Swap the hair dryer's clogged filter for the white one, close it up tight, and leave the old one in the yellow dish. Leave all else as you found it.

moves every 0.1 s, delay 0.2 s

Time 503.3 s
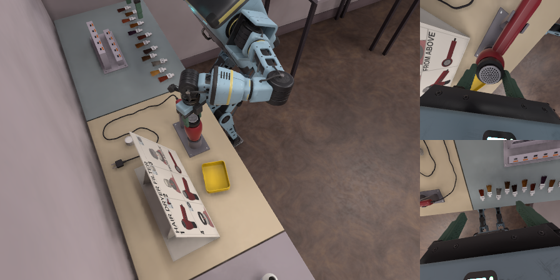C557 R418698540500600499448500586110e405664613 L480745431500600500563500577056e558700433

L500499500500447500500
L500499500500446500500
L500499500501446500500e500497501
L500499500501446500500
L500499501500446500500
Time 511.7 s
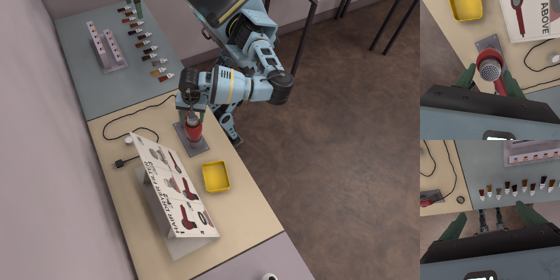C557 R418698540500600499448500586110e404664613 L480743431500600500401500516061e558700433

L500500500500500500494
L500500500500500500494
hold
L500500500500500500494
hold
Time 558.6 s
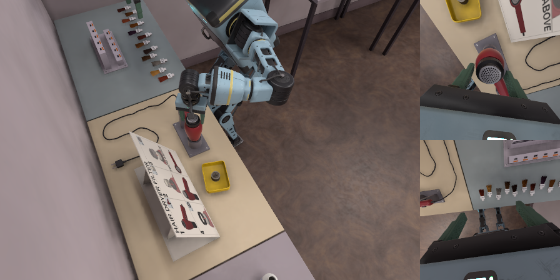C557 R418697540500600499448501586110e404663613 L480746431500600500402500519067e558700433

L500500500500500500460
L500500500500500500490
L500500500500504500490
L500500500500522500490
L500500500500541500500
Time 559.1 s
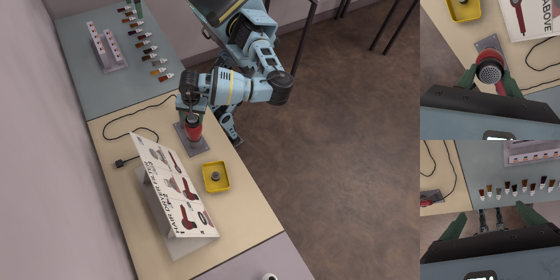C557 R418698540500600499448500586110e404663613 L480746431500600500402500520056e558700433

L500500500500551500500
L500500500500552500500
L500500500500552500500e498499500
L500500500500552500500
L500500500500553500500
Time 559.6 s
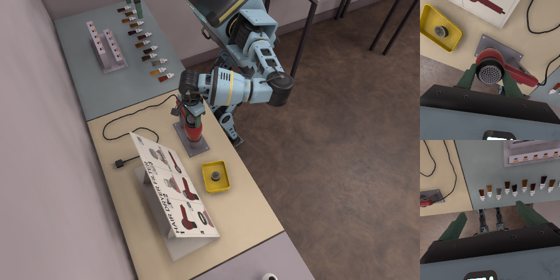C557 R418698540500600499448500586110e404663613 L480746431500600500446500584056e558701433

L500500500500553500500
L500500500500552500500e500497501
L500500500500552500500
L500500500500552500500
L500500500500552500500
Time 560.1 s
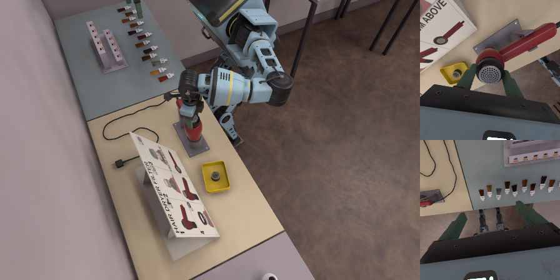C557 R418697540500600499448500586110e404663613 L480746431501600500540500592056e557701433

L500500500500553500500
L500500500500553500500
L500500500500552501500e501500501
L500500500500552501500
L500500500500553500500
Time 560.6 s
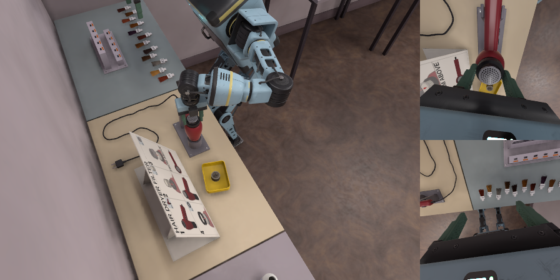C557 R418698540500600499448500586110e404663613 L480746431501600500599499517056e557702432

L499500500500553500500
L499500500500552500500e501498501
L500500500500552500500
L500500500500552500500
L500500500500549500511
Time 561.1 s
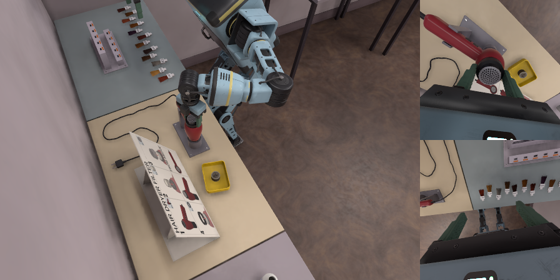C557 R418697540500600499448501586110e404663613 L480746431500600499569499428056e557702432

L500500500501531500500
hold
hold
L500500500500500500500
hold
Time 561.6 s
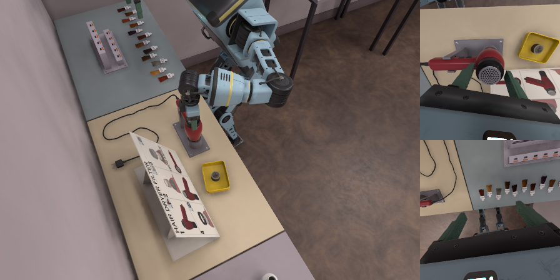C557 R418698540500600499448500586110e404663613 L480746431500600500519500402067e557702432

hold
L500500500500478500500
L500500500500456500500e501497501
L500500500500448500500
L500500500499448500500
L500501500500448500500
L500500500500448500500
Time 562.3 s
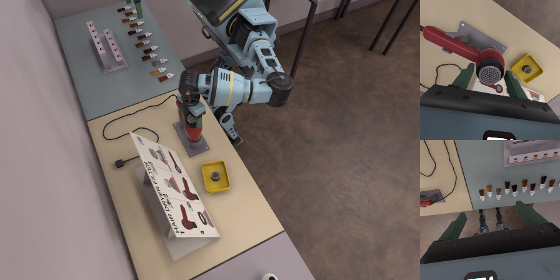C557 R418698540500600499448500586110e404662614 L480746431500600500572500431067e557702432

Re501500500 L500500500500447500500e500497500
L500500500500447500500
L500499500500448500500
L500500500500448500500
L500500500500448500500e499497501
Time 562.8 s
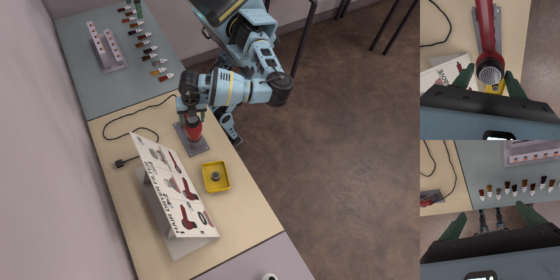C557 R418698540500600499448501586110e405663614 L480746431500600500598500521067e557702432

L500500500500448500500
L500500500500447500500
L501500500500447500500
L500500500500448500500
L500500501501448500500e500497501
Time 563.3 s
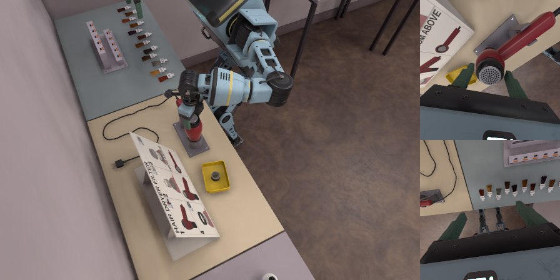C557 R418698540500600499448500586110e405663614 L480746431500600500536500593067e557701433

L500500500501448500500
L500500500500448500500
L500501500500448500500
L500500500500447500500
L500500500500447500500e501497501
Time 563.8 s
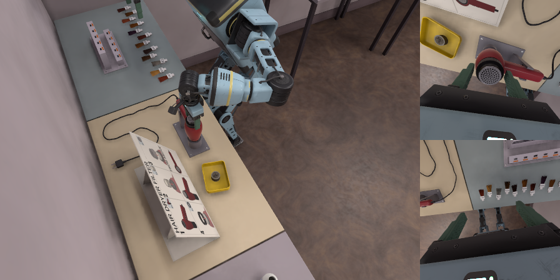C557 R418698540500600499448500586110e405663614 L480746431500600500443500582067e557701433

L500500500500451500500
L500499500500470500500
L500500500
hold
L500500500500500500460
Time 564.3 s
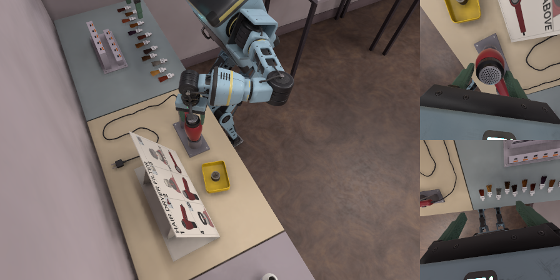C557 R418698540500600499448500586110e405663614 L480746431500600500402500520067e558701433

L500500500500500500460
L500500500500500500460
L500500500500500500490
L500500500500504500490
L500500500500522500490
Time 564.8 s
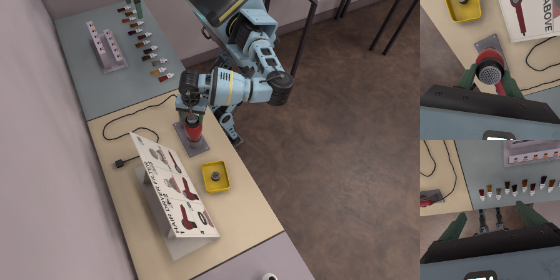C557 R418698540500600499448500586110e405663614 L480746431500600500402500520056e558701433

L500500500500541500500
L500500500500550500500
L500500500500552500500e500497501
L500500500500553500500
L500500500500553500500
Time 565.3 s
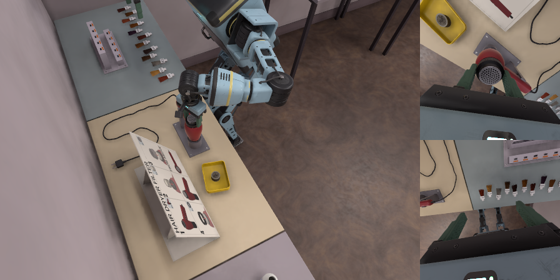C557 R418698540500600499448500586110e405663614 L480746431500600500431500572056e557701432

L500500500500552500500
L500500500500552500500
L500500500500552500500
L500500500500552500500e501498501
L500500500500553500500
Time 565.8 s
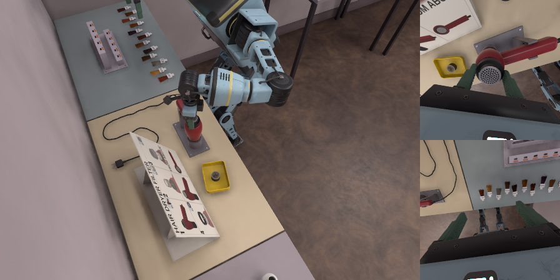C557 R418698540500600499448500586110e405663614 L480746431501600500522500598056e557701432

L500500500500553500500
L500500500500552500500
L500500500500552500500
L500500500500553500500e501498501
L500500500500553500500
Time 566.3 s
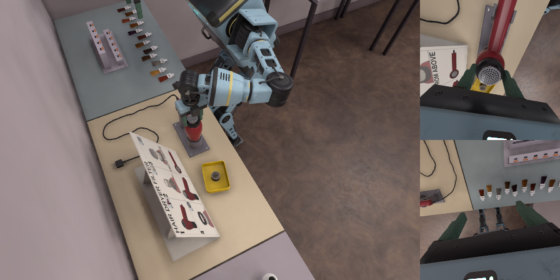C557 R418698540500600499448500586110e405663614 L480747431500600500593500536056e557702432

L500500500500552500500
L500500500500550500500
L500500500500540500500
L501500500500530500500
L501500500500519500500
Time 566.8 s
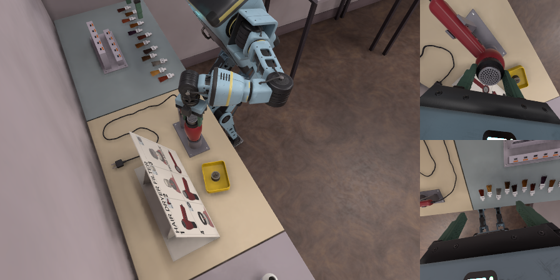C557 R418698540500600499448500586110e405663614 L480747431500600499585500447056e557702432

hold
hold
L501500500500503500523
hold
hold
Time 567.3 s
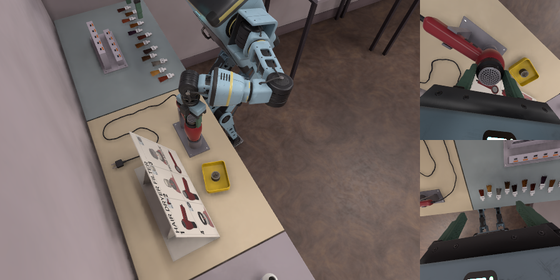C557 R418698540500600499448501586110e405663614 L480747431500600499573500432056e557702432

hold
L499499500
L500491501
L501480502
L505467507e501488502
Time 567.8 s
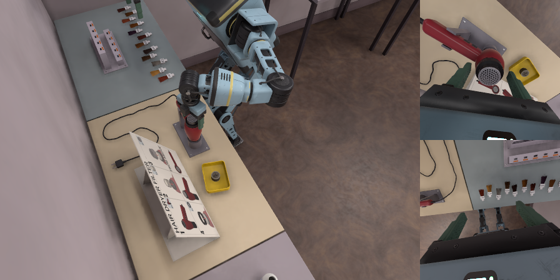C557 R418698540500600499448500586110e405663614 L480746431500600500572500430079e558702432

L509460512
L512462515
L512470516
L509479512
L505486507
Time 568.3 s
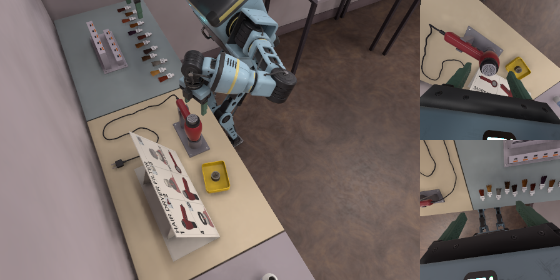C557 R418698540500600499448500586110e405663614 L485728436499600499572500430079e559698433

L502493503
hold
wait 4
L500501500
hold
hold
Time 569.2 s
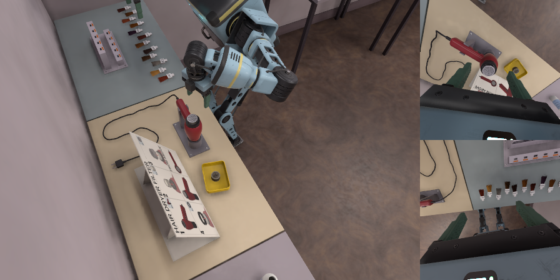C557 R418698540500600499448500586110e405663614 L487723439500600499572500430079e559696434

hold
hold
hold
hold
hold
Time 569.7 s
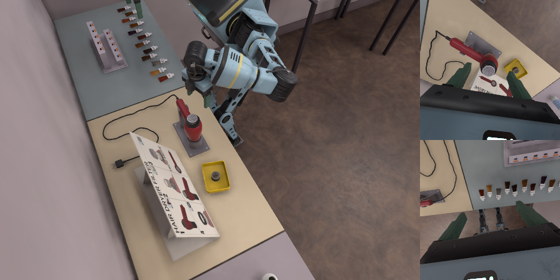C557 R418698540500600499448500586110e405663614 L487723439500600499572500430079e559696434

hold
hold
hold
